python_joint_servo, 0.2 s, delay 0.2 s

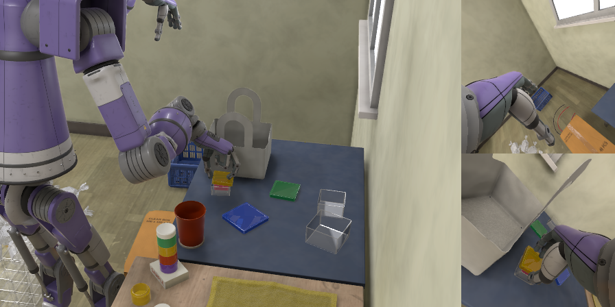R joints -4 30 -10 111 -17 -97 82, 280 -381 53, -13 -14 -98, 37 -93 9, 43, tips 14 15 124, 25 77 126, 6 68 124, -10 42 57. L joints 66 -5 -43 89 10 -107 45, 516 -68 353, 0 0 -100, -100 0 0, 96, tips 15 12 123, 21 -106 124, 4 -106 125, -13 -107 122. Torso joints 531. Camera -906 -1020 958, 76 39 -53, 46 -89 0
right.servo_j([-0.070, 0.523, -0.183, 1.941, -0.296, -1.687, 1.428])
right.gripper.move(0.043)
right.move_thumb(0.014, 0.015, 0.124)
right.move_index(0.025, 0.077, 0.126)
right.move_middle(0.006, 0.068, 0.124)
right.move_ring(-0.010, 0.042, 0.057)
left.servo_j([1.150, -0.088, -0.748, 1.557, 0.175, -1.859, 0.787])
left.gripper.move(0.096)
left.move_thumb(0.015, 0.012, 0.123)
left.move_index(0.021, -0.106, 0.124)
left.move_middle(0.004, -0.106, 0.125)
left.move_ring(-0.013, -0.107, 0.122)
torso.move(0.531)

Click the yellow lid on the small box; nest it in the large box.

right.servo_j([-0.003, 0.529, -0.239, 2.022, -0.376, -1.886, 1.340])
right.gripper.move(0.029)
right.move_thumb(0.016, 0.026, 0.123)
right.move_index(0.023, 0.067, 0.124)
right.move_middle(0.006, 0.066, 0.124)
right.move_ring(-0.010, 0.042, 0.059)
